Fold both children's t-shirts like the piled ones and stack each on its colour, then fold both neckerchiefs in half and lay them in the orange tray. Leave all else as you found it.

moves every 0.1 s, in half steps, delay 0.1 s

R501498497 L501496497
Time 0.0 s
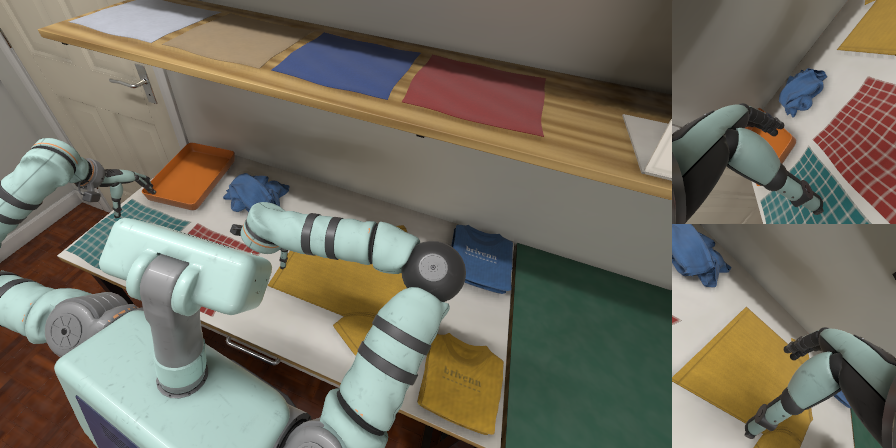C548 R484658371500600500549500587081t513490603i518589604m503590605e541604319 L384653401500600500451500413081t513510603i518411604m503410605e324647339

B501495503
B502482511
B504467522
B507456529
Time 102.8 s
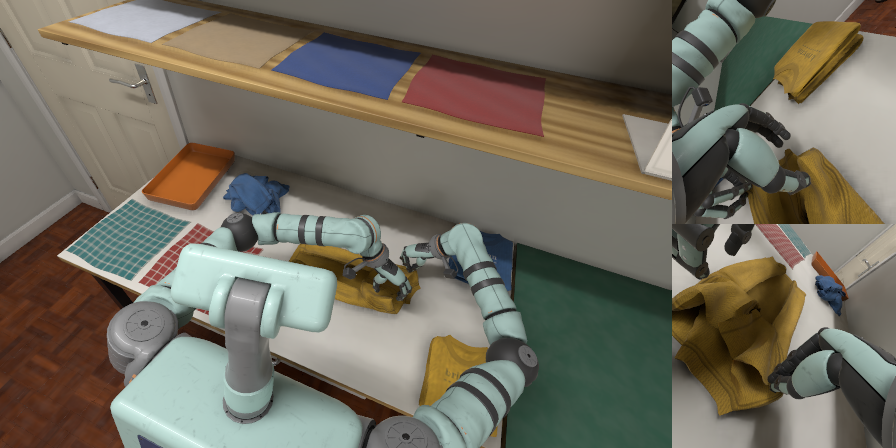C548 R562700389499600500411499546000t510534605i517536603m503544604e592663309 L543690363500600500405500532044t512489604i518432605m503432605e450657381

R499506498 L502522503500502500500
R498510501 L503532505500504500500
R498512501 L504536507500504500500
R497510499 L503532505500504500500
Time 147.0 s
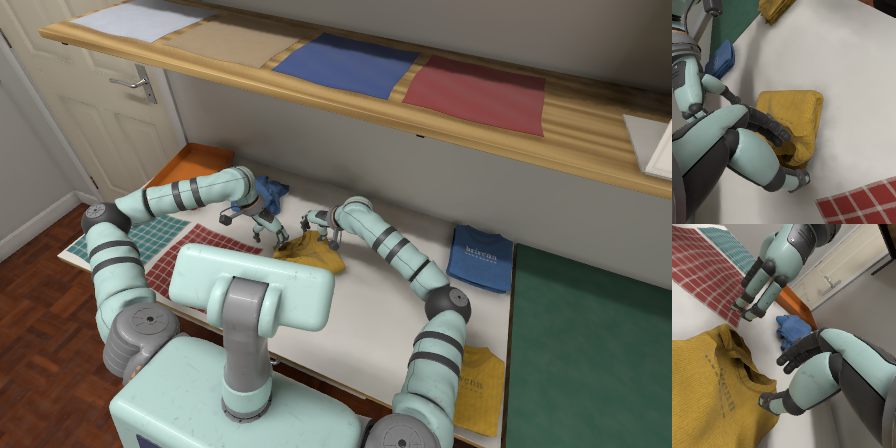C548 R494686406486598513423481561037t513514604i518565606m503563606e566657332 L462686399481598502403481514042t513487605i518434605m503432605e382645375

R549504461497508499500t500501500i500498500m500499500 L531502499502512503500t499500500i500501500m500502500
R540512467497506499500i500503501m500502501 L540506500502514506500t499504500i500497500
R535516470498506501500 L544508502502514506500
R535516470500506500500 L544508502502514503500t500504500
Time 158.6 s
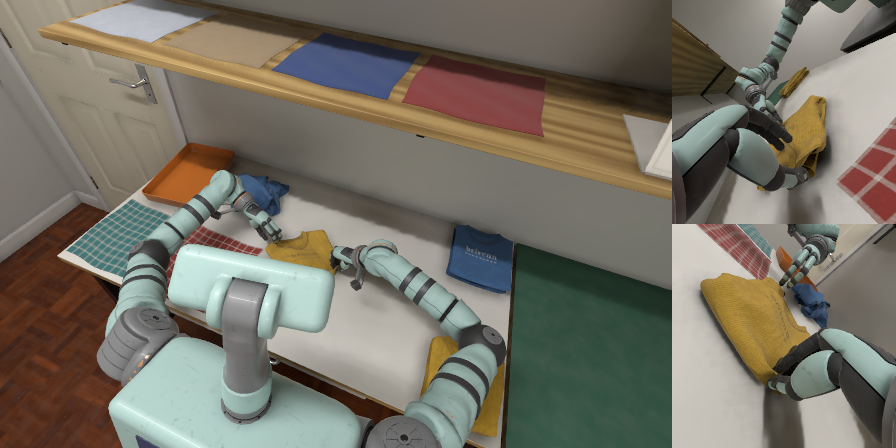C548 R511707394487598512430482569000t514534604i518546606m504546605e582668318 L460699413536591477424542549034t513484604i518438605m503438605e393677375

L486486507505492508500
L490478499505484511500
Ri498472484 L495470492504478514500
L495466489505474516500
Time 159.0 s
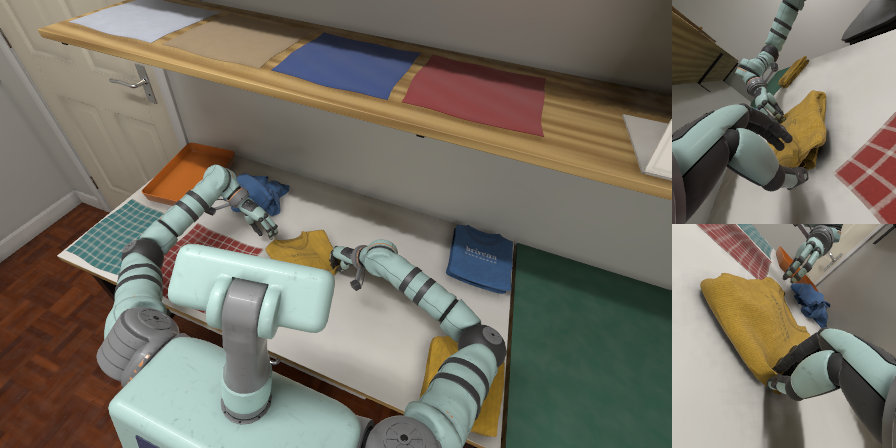C548 R511707394487598512430482569000t514534604i518546606m504546605e582668318 L457696415530594483417535544034t513484604i518438605m503438605e389675374

L497466488505474516500
L498468489504474514500
L496468491506474513500
L496468491504476514500
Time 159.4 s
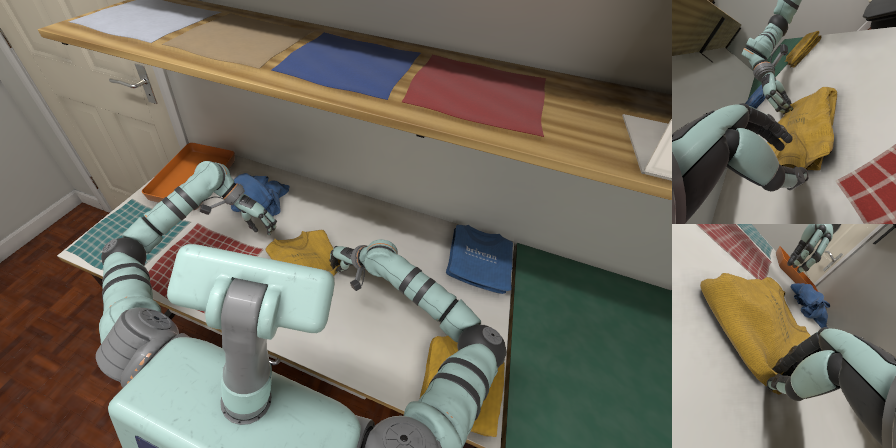C548 R511707394487598512430482569000t514533604i518546606m504546605e582668318 L455689413520598494405521525034t513484604i518438605m503438605e379668370

L498472489503478512500
L498484494
L501494497501498502500
hold
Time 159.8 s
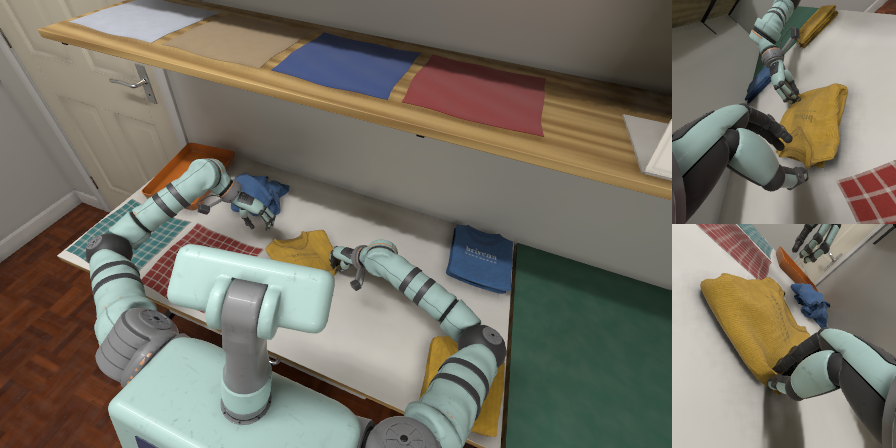C548 R511707394487598512430482569000t514534604i518546606m504546605e582668318 L455684412514599498402514513034t513484604i518438605m503438605e377664369

L502498499500500500500
R502504496500500500500 L501496497500498500500
R503500493501502502500 L504496495500492500500
R503496491502504503500 L509498492500486500500
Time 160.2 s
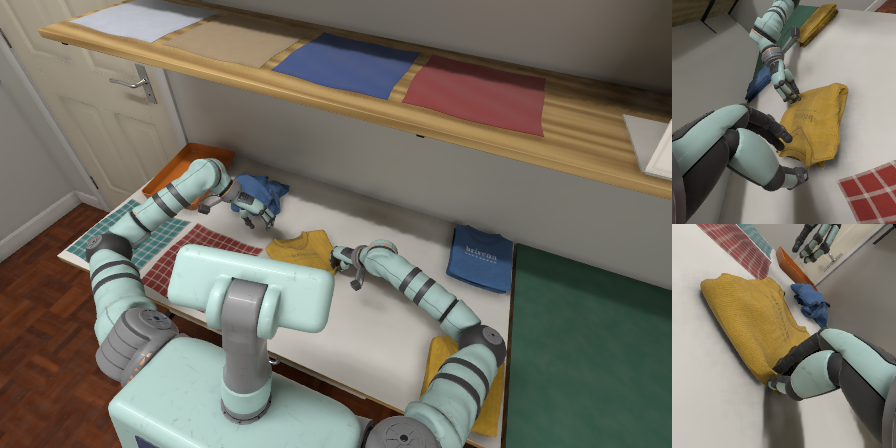C548 R511707394487598512430482569000t514534604i518546606m504546605e582668318 L455684412513599499402514512034t513484604i518438605m503438605e376664369

R503492491502506503500 L511498491500484500500
R504490488504506502500 L512496490500484500500
R504492481503512501500 L513496484502480499500
R505494475501516502500 L516496480501476497500
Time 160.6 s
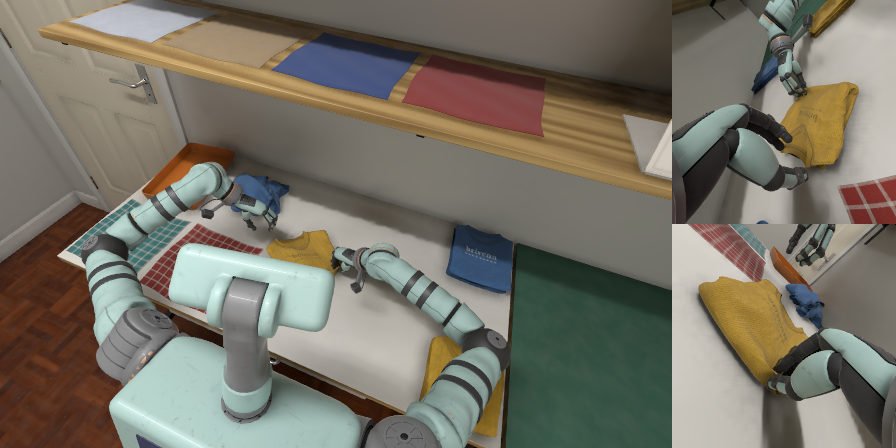C548 R512706392485598515433479571000t514534604i518546606m504546605e584669316 L457684411514599500401514501034t513484604i518438605m503438605e375664368

R506494472501518502500 L516496477501474497500
R506496472503518501500 L516498477501474497500
R506496472503518501500 L517498479501474497500
R504498473501518502500 L517498479501476497500
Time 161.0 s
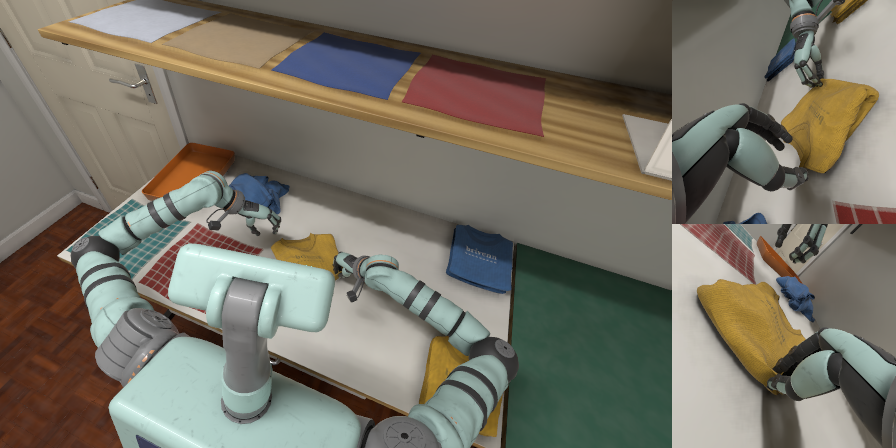C548 R513705387487597518443477579000t514534604i518546606m504546605e587670312 L460684407515599503403515482034t513484604i518438605m503438605e371662365

R505498475501518502500 L517496479501476497500
R506498472501518502500 L517498479501474497500
R503498472500516500500 L518498481502476499500
R501498473500516500500 L518496481500478500500
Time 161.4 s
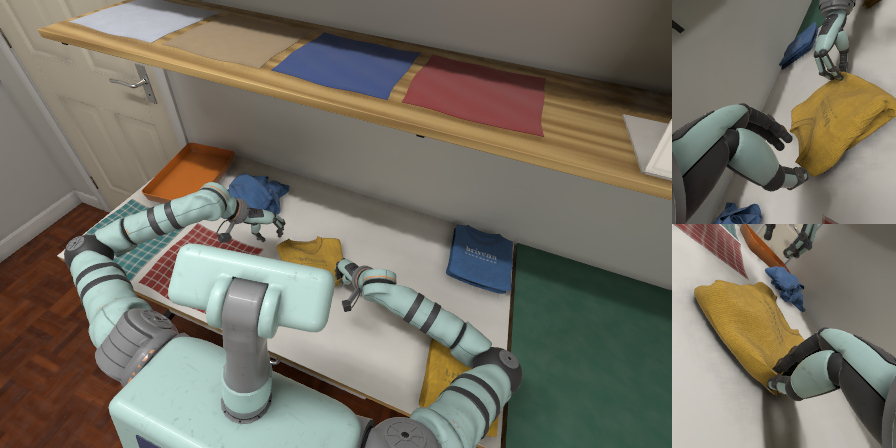C548 R514705382488597521455476586000t514534604i518546606m504546605e589673308 L464684403516598507409517463034t513484604i518438605m503438605e369660364

R501498473500516500500 L517496482500478500500
R501498473500516500500 L517498482500478500500
R501498473500516500500 L518498481500478500500
R501498473499518498500 L518498481500478500500
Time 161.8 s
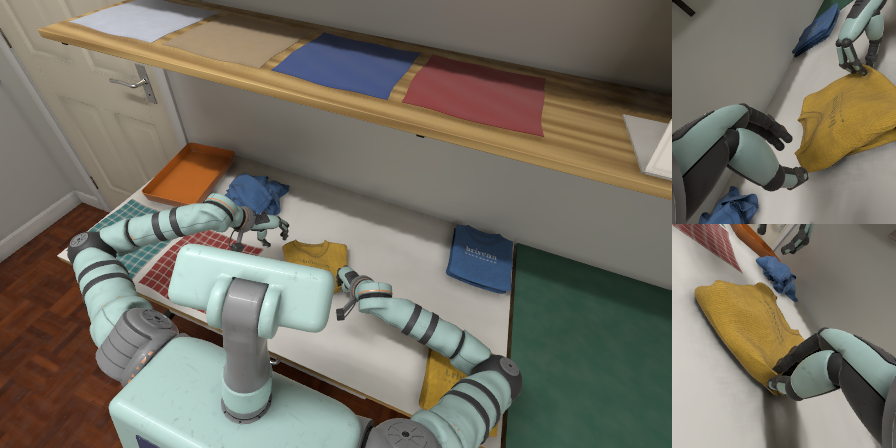C548 R514705376491597522467476591000t514534604i518546606m504546605e589676305 L468684399514599510416517448034t513484604i518438605m503438605e371659366

R500498474499518498500 L517498479500478500500
R500498478500514500500 L515496483500480500500
R500498486 L508496490
R500496493500502500500
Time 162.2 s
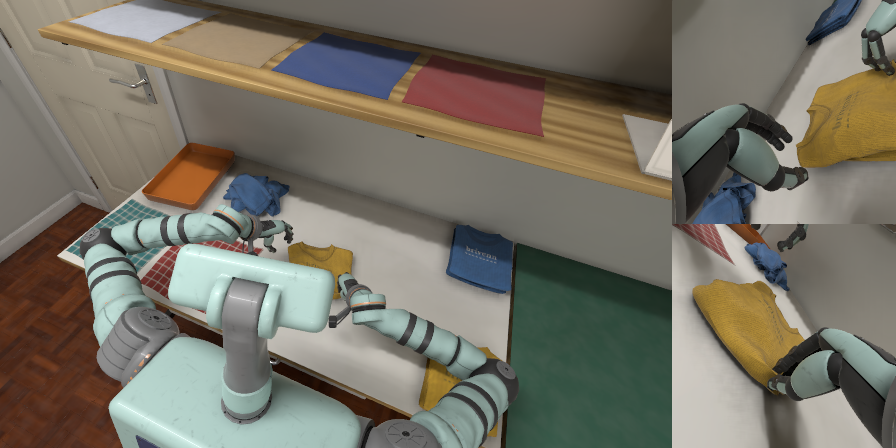C548 R515705371494597523478476595000t513534604i518546606m504546605e588679305 L472684396513598512426517435034t513484604i518438605m503438605e376660370

hold
hold
L501498497500498500500
R502500499
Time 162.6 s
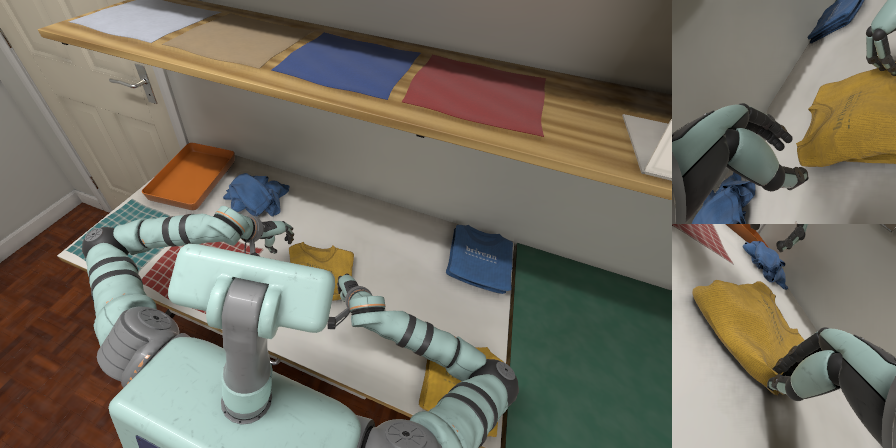C548 R514705370494597523479476595000t513534604i518546606m504546605e588679305 L472684395512599512427517434034t513484604i518438605m503438605e376660370

L502498499
Re498490494 Le502504496
R499498498e495484489 L501498497e502500492
Re492482484 L499500496e501496487
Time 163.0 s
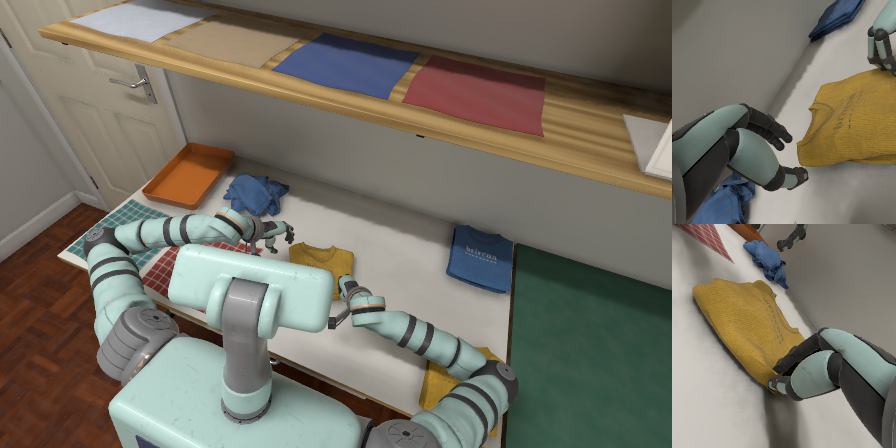C548 R515706370494597523479476595000t513534604i518546606m504546605e588679304 L472685396512599512427517433034t513484604i518438605m503438605e377660370

R499502496e490482480 Le502496484
Re489478479 Le503494483
Re489474479 Le502490482
Re487472480 Le502488482
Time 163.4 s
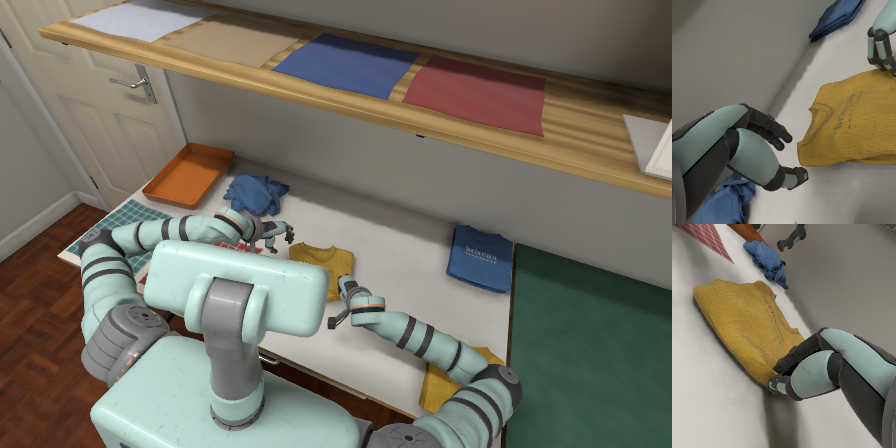C548 R515706370494597523479476595000t513534604i518546606m504546605e586674300 L472685395512599512427517433034t513484604i518438605m503438605e377658367

Re487472480 Le504488481
Re485472481 Le504488481
Re485472481 L501498497e504486481
R501498497e485472484 Le504484481
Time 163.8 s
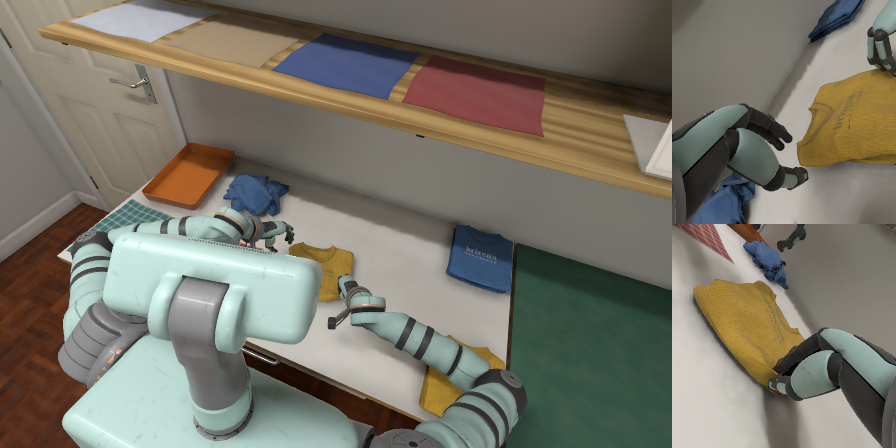C548 R515706370494597523479476595000t513534604i518546606m504546605e584668295 L472685395512599512427517433034t513484604i518438605m503438605e377655362

R501496497e484472487 Le504486481
Re486476490 L499496498e503488483
Re487480492 Le504488488
R499496498e491486494 Le503490491
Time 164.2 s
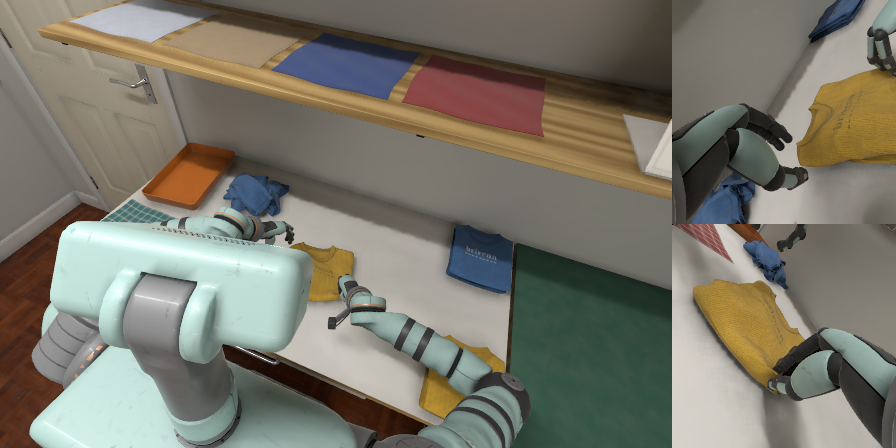C548 R515706370494597523479476595000t513534604i518546606m504546605e581661292 L472685395512599512427517433034t513484604i518438605m503438605e377651358

Re493490497
L501496497
hold
hold
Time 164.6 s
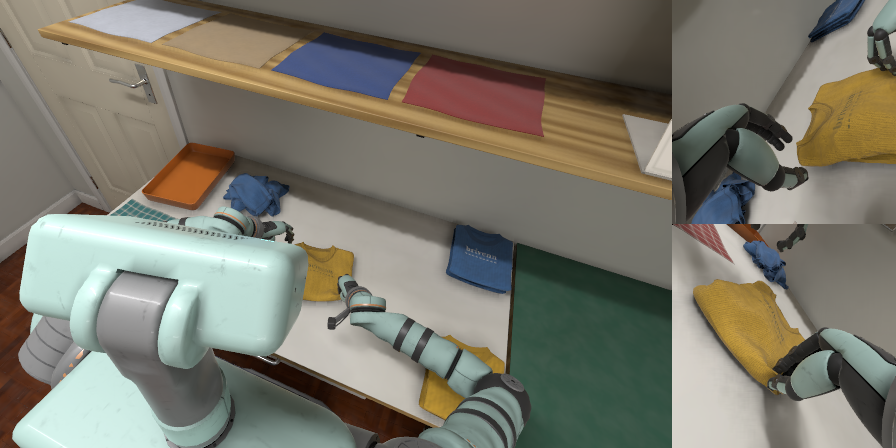C548 R514706370494597523479476595000t513534604i518546606m504546605e579659291 L472685395512599512427517433034t513484604i518438605m503438605e378650356

R502494499
hold
hold
L510500479500492500500t500501500i500499500m500499500
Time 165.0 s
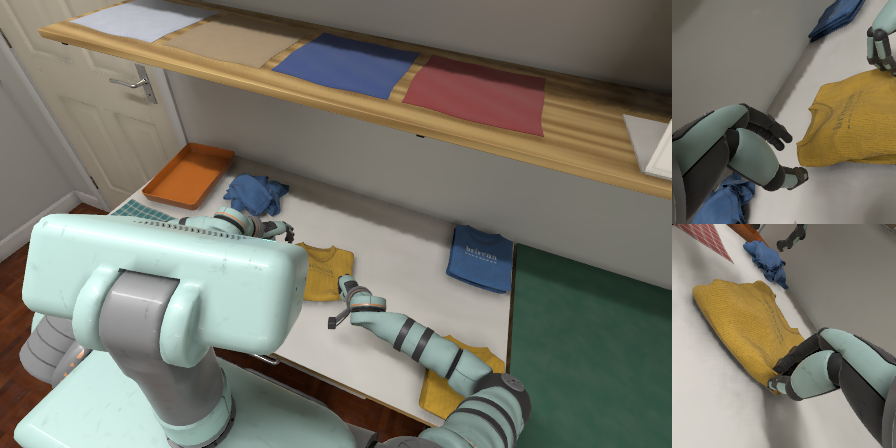C548 R515706370494597523479476595000t513534604i518546606m504546605e579659291 L472685395512599512427517433034t513484604i518438605m503438605e378650357

L521506460500484500500
L525508455500482500500
L525506455500482500500
L524506453500480500500
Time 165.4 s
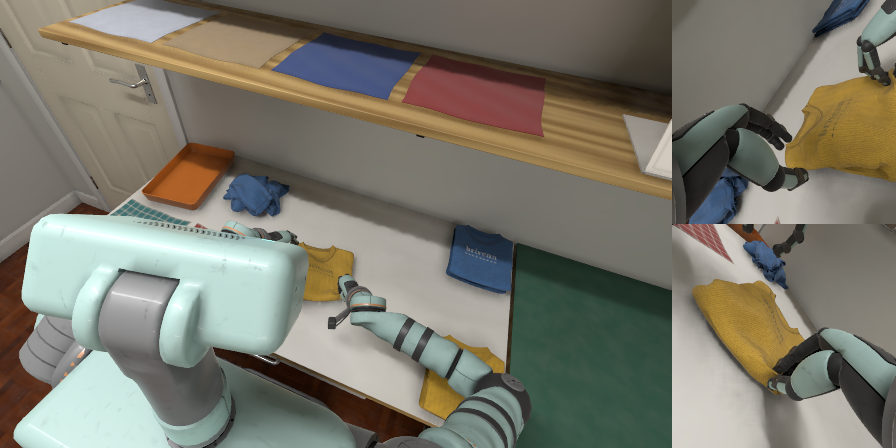C548 R515706370494597523479476595000t513534604i518546606m504546605e579659291 L476687388511599513435517426035t513485604i518437605m503437605e382655356

L524508453500480500500
L525508455501482502500
L524508456501482502500
L519514466500484500500
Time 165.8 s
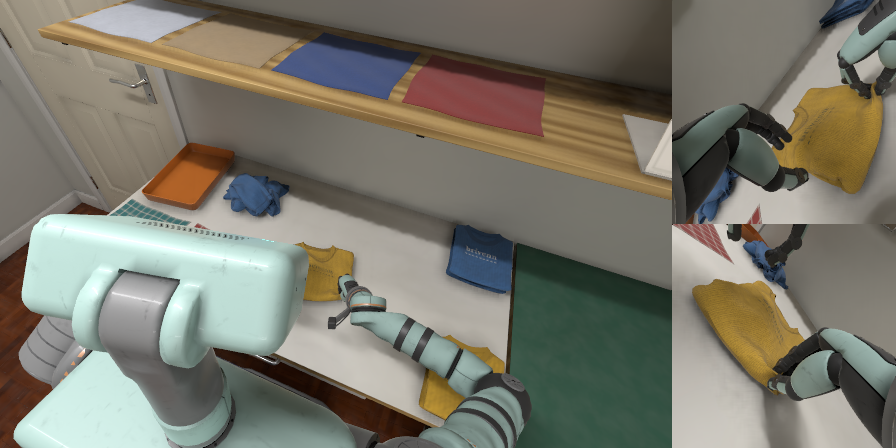C548 R515706370494597523479476595000t513534604i518546606m504546605e579659291 L482689378509599515447517417035t513485604i518437605m503437605e391665354

L515520478500488500500
L512522482500488500500
L510522482502488499500
L510524482502488499500
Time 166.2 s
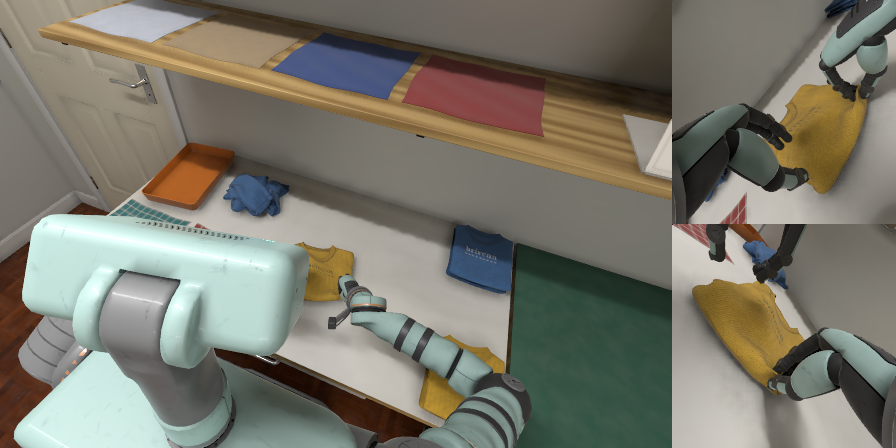C548 R515706370494597523479476595000t513534604i518546606m504546605e579659291 L485694373507599515456517412035t513485604i518437605m503437605e399673350

L509522485500490500500
L506510491500494500500
L502500496
hold
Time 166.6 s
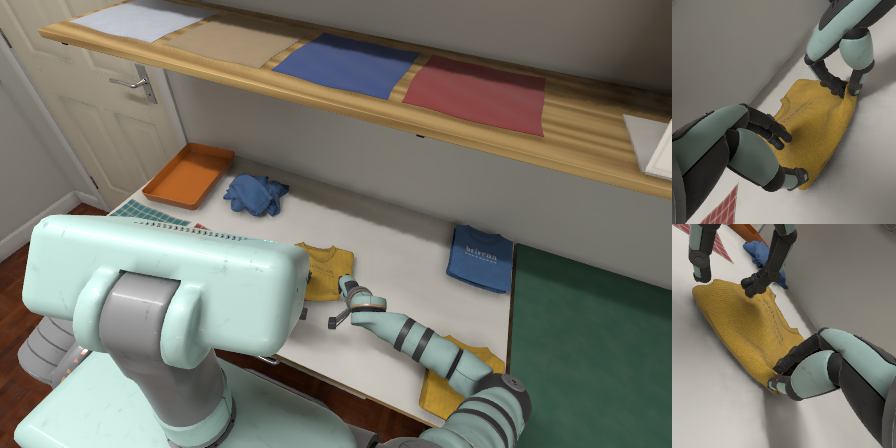C548 R515705370494597523479476595000t514534604i518546606m504546605e579659291 L487698371507598516462517409035t513485604i518437605m503437605e402677346

hold
L496510498
L495522496
L496526493e490496499
L496526493
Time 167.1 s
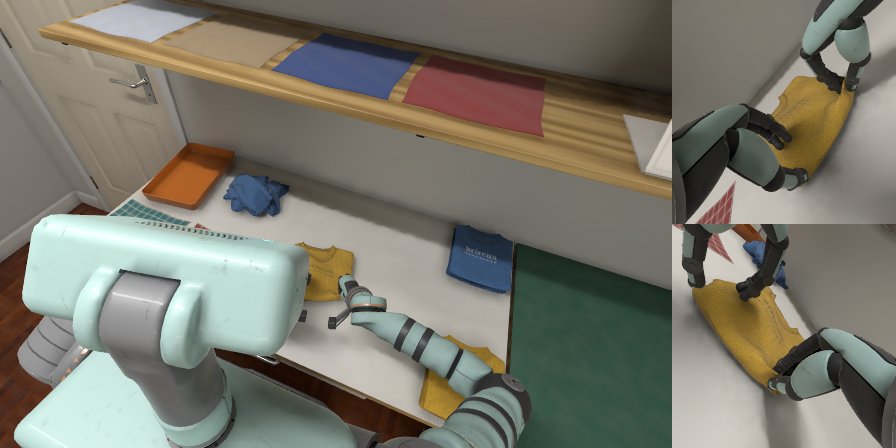C548 R515705370494597523479476595000t514534604i518546606m504546605e579659291 L486702370507598516462517409035t513485604i518437605m503437605e401677345

L495518496
L498510497
L499506498
L499506498
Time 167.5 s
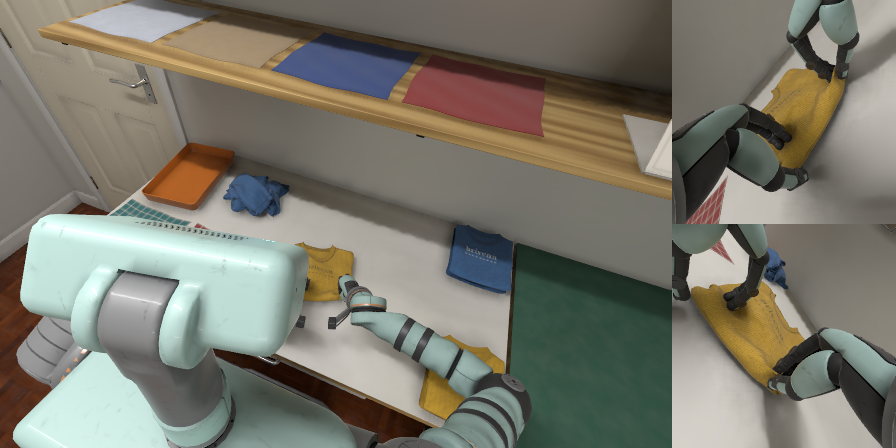C548 R515706370494597523479476595000t514534604i518546606m504546605e579659291 L486706370507598516462518409035t513485604i518437605m503437605e399677344

L499508498
L499508498
Lm500500501
hold
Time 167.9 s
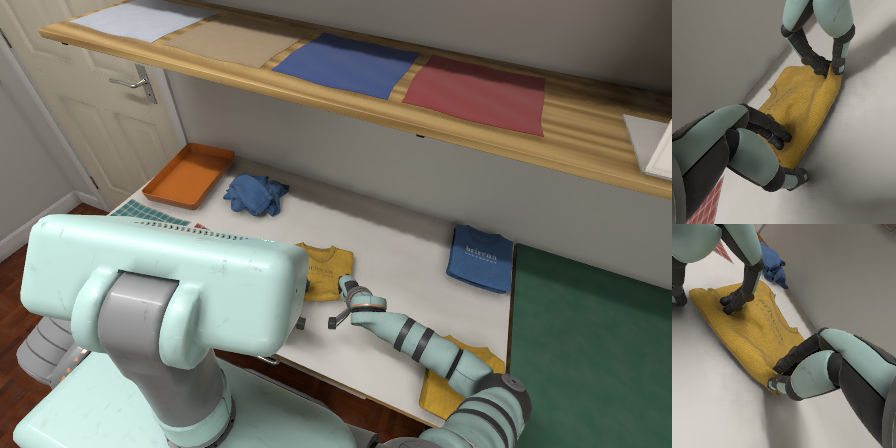C548 R515705370494597523479476595000t514534604i518546606m504546605e579659291 L486708370507598516462518409035t513484604i518437605m503437605e399678344

hold
L501502502t500496500i500505500m500505500
L502502503
L502502503t500496500i500505500m500505500
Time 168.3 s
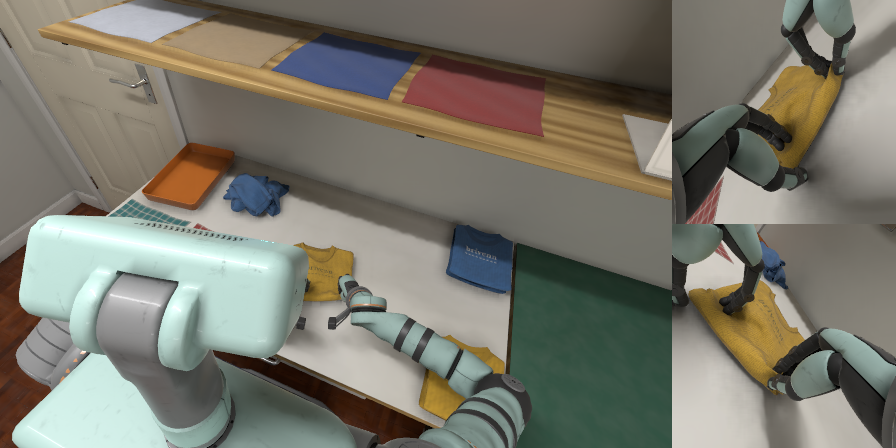C548 R515705370494597523479476595000t514534604i518546606m504546604e579659291 L486708370507598516462518409032t513483604i518439605m503439605e399678344

L502502503t500496500i500506500m500505500
L501500504i500506500m500505500
L499500503t500496500i500506500m500504500
L501502502t500496500i500506499m500504500
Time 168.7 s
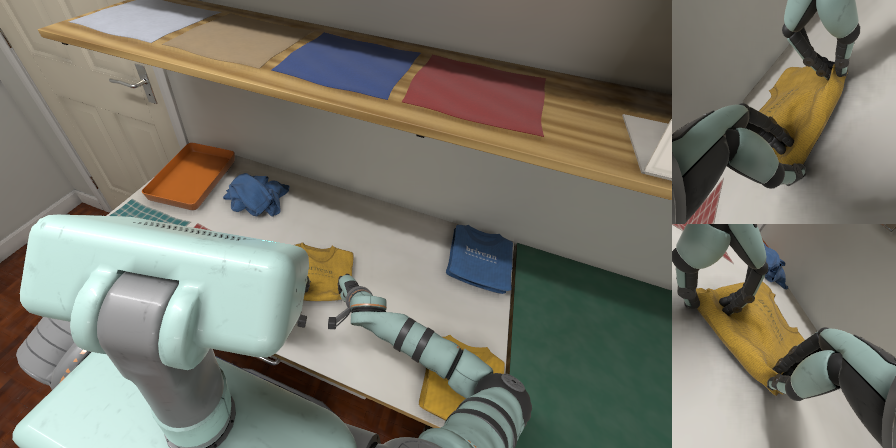C548 R515705370494597523479476595000t514534604i518546606m504546604e579659291 L486707371507598517462518409022t513479604i518444606m503444605e400677345

L501502502t500496500i500507499m500504500
L499502503t500496500i500507500m500504501
L501502504t500495500m500504501
Lt500495500i499507500m500504501
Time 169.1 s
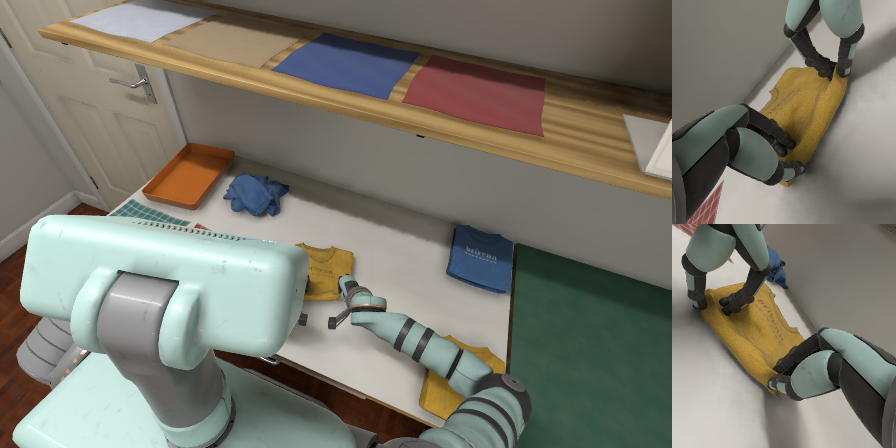C548 R515705370494597523479476595000t514534604i518546606m504546604e579659291 L487707372507598517462518409014t513476605i518450606m503448605e400677345

L501504502t500494500i499508499m500505500
Lt500493499i500509498m500505500
Lt500497499m500501500
Lt501481494i499513495m500505498
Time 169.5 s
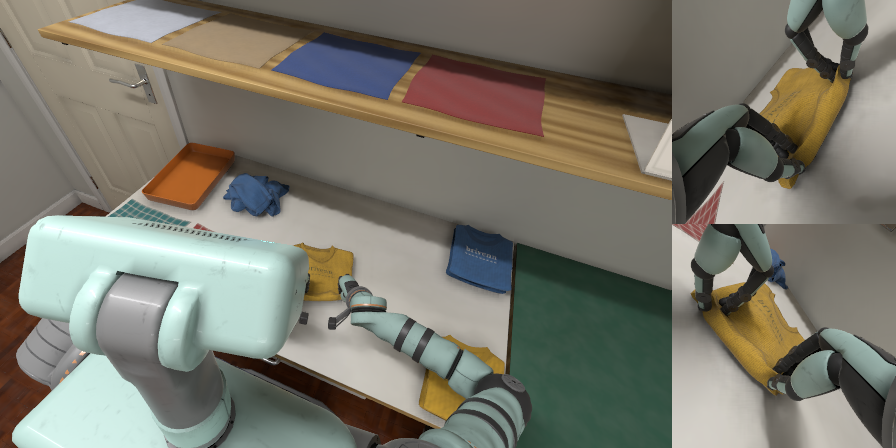C548 R515705370494597523479476595000t514534604i518546606m504546604e579659291 L487707373507598517462518409009t513475606i518455606m503452606e401677346

Lt503467485i497521490m501510495
Lt505459476i496527484m501514493
hold
hold
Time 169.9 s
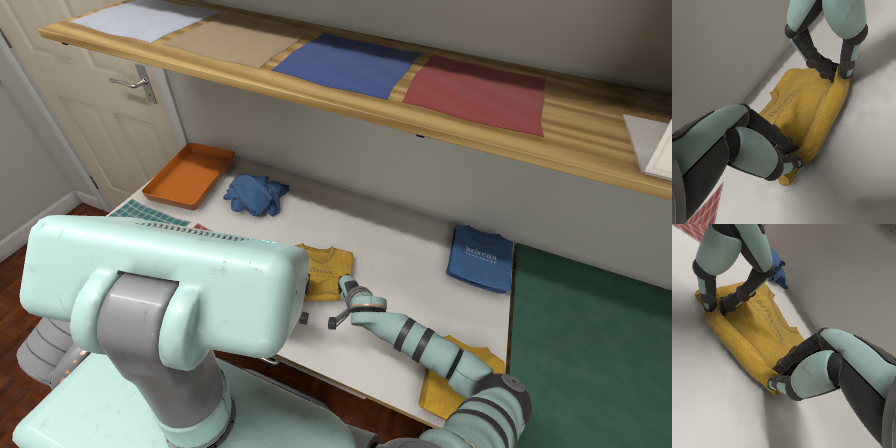C548 R515705370494597523479476595000t514534604i518546606m504546604e579659291 L487707373507598517462518409000t514470604i518458606m504456604e401677346

Li496527483
Lt505462476m500511494
Li496528483
hold
hold
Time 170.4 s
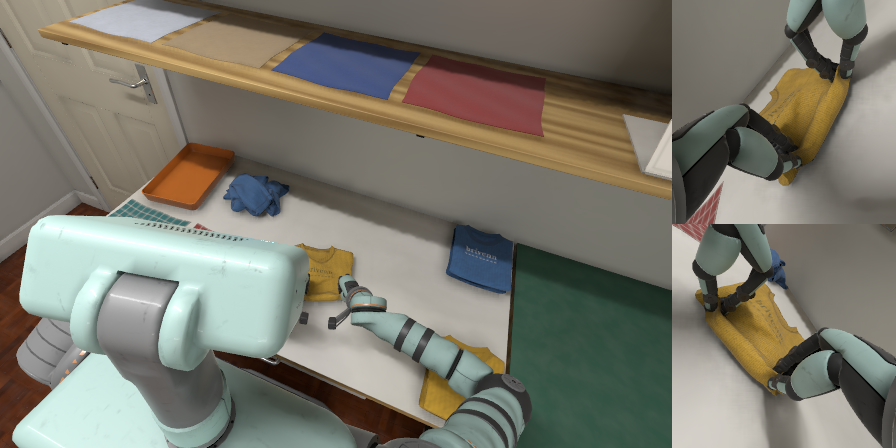C548 R515705370494597523479476595000t514534604i518546606m504546604e579659291 L487707373507598516462518409000t514469604i518458606m506457603e401677346

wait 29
R500490500 L498494501
R498484501499500498500 L499486503
R498482501497500499500 L499480503503502501500e501492509
R500482500497500499500 L500476500504502499500e500490512
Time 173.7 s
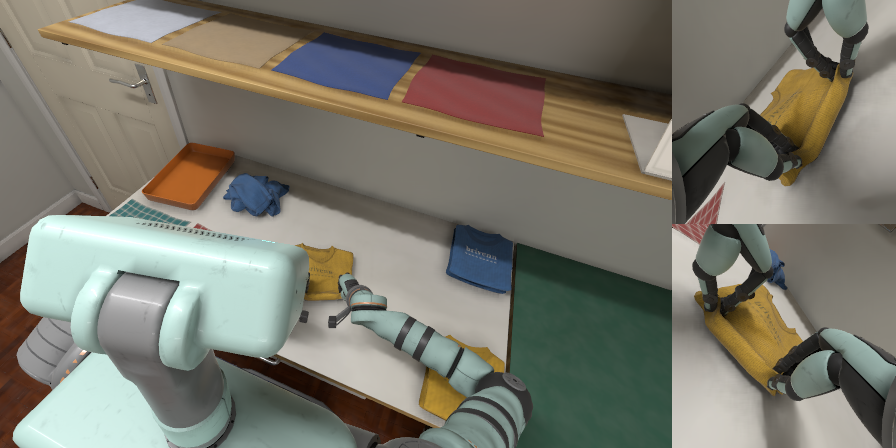C548 R515704371494597523479476595000t514534604i518546606m504546604e579658291 L487706373507598516462517409000t514469604i518458606m506457603e401677346

R500480500 L500474500
R500480500497500499500 L500474500502500499500
R501482502 L500476500502502499500
R501480502 L502474503502502499500
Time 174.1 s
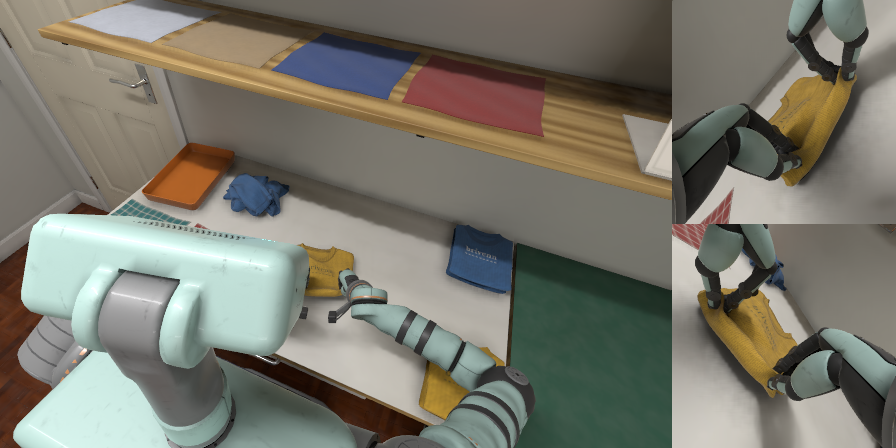C548 R515700371495598521479478595000t514534604i518546606m504546604e580656293 L487701374507598518461520410000t514469604i518458606m506457603e401675348

R503472508499502498500 L504470509502502499500
R503466512499504498500 L504464514502504499500
R504464514500504500500 L505462518500504500500
R506462513500504500500 L506462517500504500500
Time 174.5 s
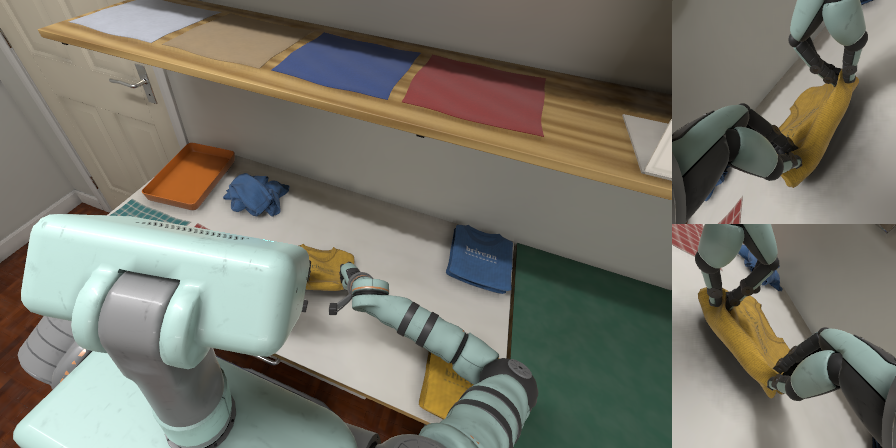C548 R516694373496598520481479596000t514534604i518546606m504546604e581651296 L488694377509598519459521411000t514469604i518458606m506457603e402673351

R506460513500506500500 L506462517500504500500e508476523
R504460514 L506462517500504500500
R504462514500504500500 L506460520500504500500
R506464513500506500500 L505462518500504500500
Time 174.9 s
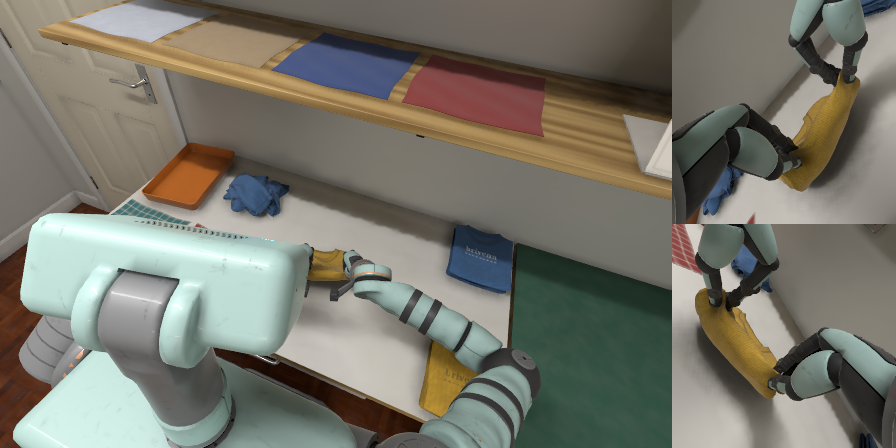C548 R517687376496598520483479596000t514534604i518546606m504546604e581648298 L490687380509598518457520412000t514469604i518458606m506457603e403669354

R506462513 L505462518502506499500
R506462513500504500500 L506462517502506499500
R510464512500506500500e503474512 L513464516500506500500
R517464511503508501500 L520464516502506499500
